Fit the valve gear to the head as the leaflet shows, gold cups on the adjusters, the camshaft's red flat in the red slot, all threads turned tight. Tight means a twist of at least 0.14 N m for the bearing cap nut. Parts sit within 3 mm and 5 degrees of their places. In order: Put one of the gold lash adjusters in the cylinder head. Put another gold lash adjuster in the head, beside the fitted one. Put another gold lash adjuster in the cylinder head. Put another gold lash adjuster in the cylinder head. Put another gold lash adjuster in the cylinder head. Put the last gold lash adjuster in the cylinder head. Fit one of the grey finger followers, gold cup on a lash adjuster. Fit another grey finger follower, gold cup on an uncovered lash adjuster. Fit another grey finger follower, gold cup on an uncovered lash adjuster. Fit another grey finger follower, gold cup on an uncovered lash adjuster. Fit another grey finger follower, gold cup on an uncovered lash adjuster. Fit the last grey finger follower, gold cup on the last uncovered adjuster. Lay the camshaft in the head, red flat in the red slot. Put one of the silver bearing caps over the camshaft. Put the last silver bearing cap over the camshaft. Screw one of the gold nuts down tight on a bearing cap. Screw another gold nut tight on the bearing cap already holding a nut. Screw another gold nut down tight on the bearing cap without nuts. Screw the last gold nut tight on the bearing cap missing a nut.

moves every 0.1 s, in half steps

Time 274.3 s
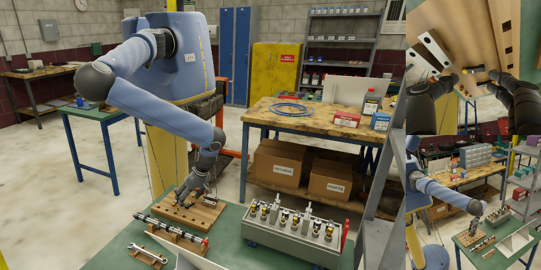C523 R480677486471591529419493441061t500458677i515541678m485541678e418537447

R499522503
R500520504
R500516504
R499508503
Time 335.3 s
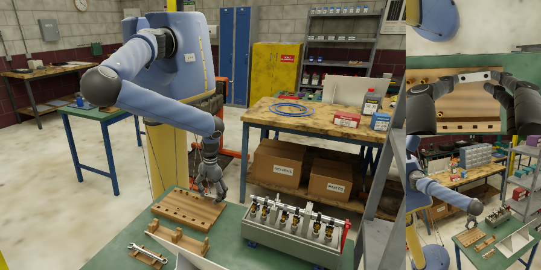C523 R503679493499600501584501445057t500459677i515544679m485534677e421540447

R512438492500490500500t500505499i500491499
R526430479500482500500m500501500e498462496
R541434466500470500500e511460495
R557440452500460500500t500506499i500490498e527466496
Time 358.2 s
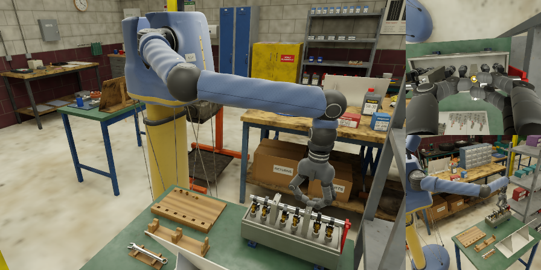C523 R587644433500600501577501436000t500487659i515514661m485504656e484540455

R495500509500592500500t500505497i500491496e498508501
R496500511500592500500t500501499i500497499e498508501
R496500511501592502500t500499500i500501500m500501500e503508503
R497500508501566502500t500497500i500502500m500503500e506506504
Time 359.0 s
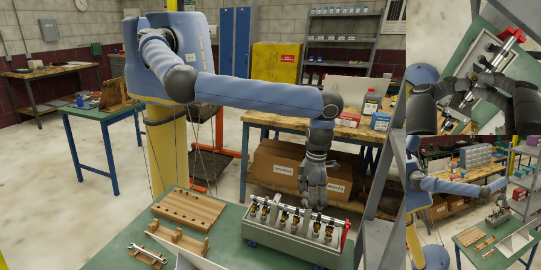C523 R587644434500600502505502400010t500482659i515519661m485509656e482541455

Rt500500499i500498499m500507503
R501496502500488500500t500501500m500506503e512492503
R500496500500452500500m500504502
R501496497498418501500e515478504
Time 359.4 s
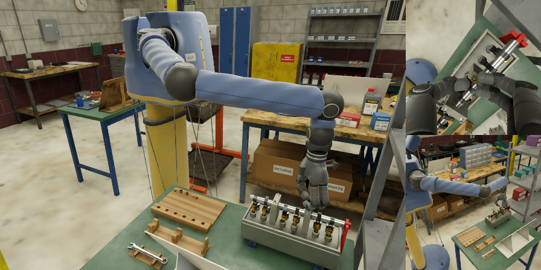C523 R587644434500600502521502402012t500482658i515518660m485515659e483539455

R502496499498406501500
R504494498500404500500
R504496498500404500500e518480505
R505494497499404498500
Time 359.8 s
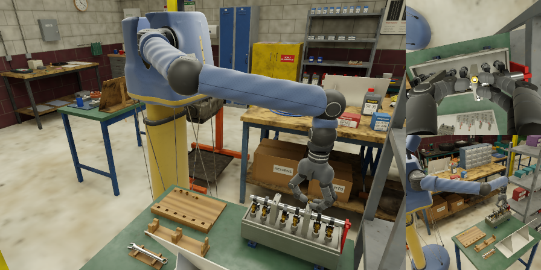C523 R588644433499600501580501440013t500482659i515517660m485516659e485534455

R504494500500404500500
R505496502500404500500
R506496504500404500500e521480508
R506496504500402500500
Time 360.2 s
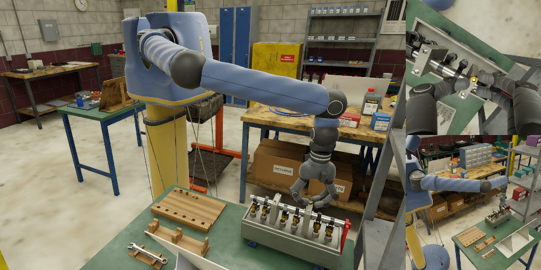C523 R589644432499600501600501508013t500482659i515517660m485516659e488529456

R507494506500400500500
R505498506500400500500e523480507
R505496506500400500500e522474510
R503494507500400500500e520474506
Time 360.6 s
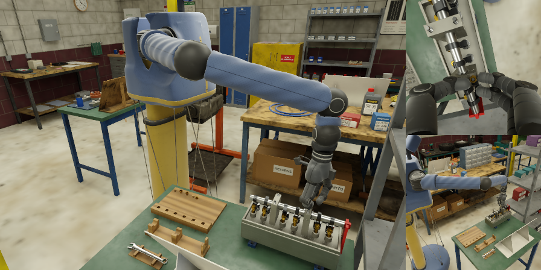C523 R590644433498600501567501575013t500482659i515517660m485516659e491523457

R504494509499398498500
R501498511500398500500
R500496509500398500500
R500496509500396500500e514474507
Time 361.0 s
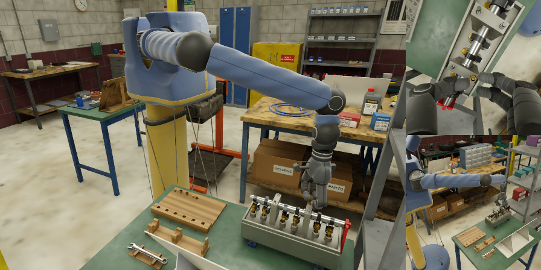C523 R591644434499600500496500600013t500482659i515517660m485516659e492517458

R497496508500394500500e515468509
R495494509500394500500
R495496509500394500500
R495496509502394499500e516470510
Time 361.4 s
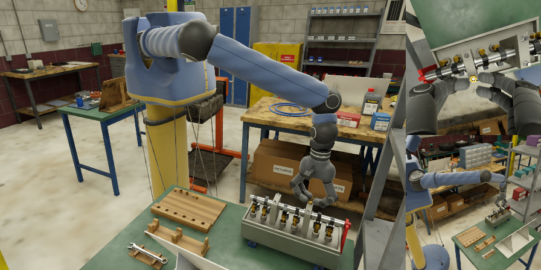C523 R590644435499600500425500566013t500482659i515517660m485516659e494509459

R494496507502394499500e517466512
R492496506499394498500
R493496503499394498500
R492496502500394500500t500504500i500497500m500497501
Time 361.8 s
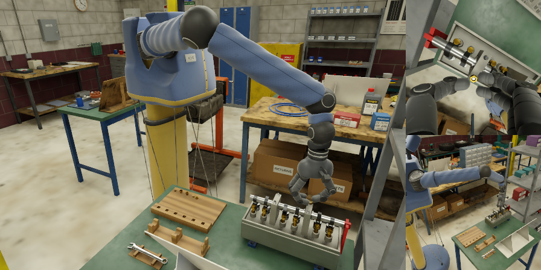C523 R588644436500600500400500492013t500482659i515517660m485516659e496500461

R494496501500394500500t500505500i500495500m500496501
R494494501500398500500t500505500i500495500m500495500e526472519
R496496500500432500500t500504500i500495500m500495500
R498496501499472498500t500499500i500500499m500495500
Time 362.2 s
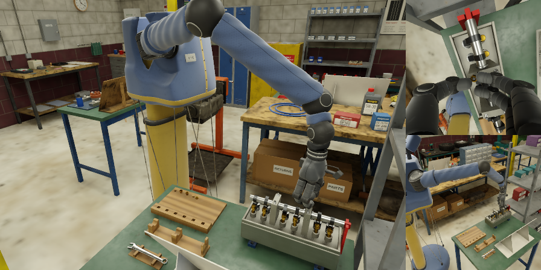C523 R587644436500600501428501431005t500486659i515514661m485512660e500493465

Rt500498499i500500499m500495500
Rt500502498i500497498m500499499
R500498504500504500500t500505497i500495498m500499498
R503496505500538500500
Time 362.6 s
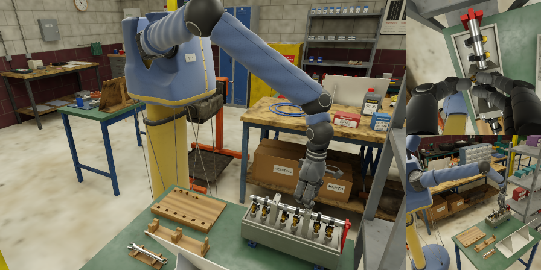C523 R587644435501600501429501429003t500486659i515514660m485508659e499493464

R503496507500582500500i500495498m500499499
R505498506500604500500t500505497i500494497e494544487
R504498505501606502500t500506497i500493497m500499499
R506498504501604502500m500498499
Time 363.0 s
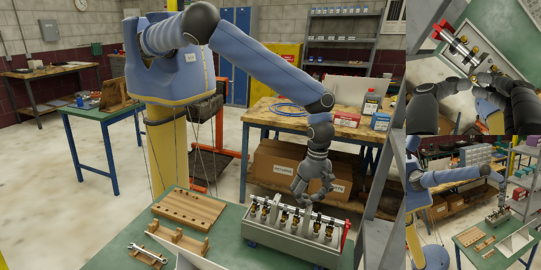C523 R589644436500600501400500491002t500486659i515514660m485507658e496500461

R506498504500604500500t500507496i500492496
R505498502500606500500m500498499
R504498500500606500500
R503498501498604501500t500508495i500490495m500498499e503546497
